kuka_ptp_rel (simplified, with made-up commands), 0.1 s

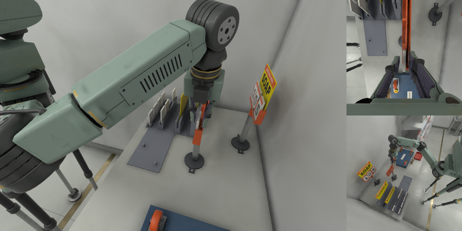R joints 42 107 -68 84 -67 103 -37, 746 73 276, 1 21 -98, 100 -3 0, 22. Torso joints 619. Base. Camera 760 -304 562, -19 77 -61, 97 25 2

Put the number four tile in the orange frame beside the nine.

; hold
